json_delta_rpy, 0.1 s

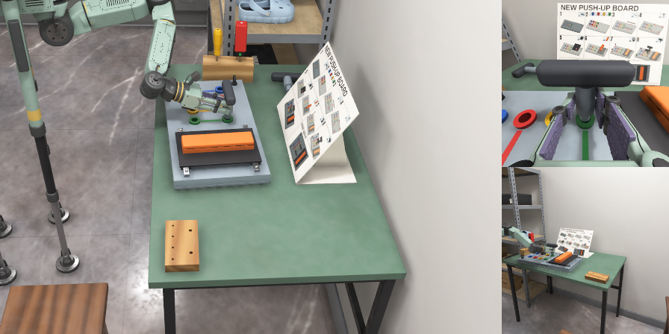R 696 -407 105, 92 -19 -33, -20 -98 1, 32. Base. Camera 138 -1929 1197, 31 70 -64, 93 -35 6

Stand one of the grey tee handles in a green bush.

{"arm": {"position": {"x": -0.1, "y": 0.0, "z": -1.5}, "grip": 0.18}}
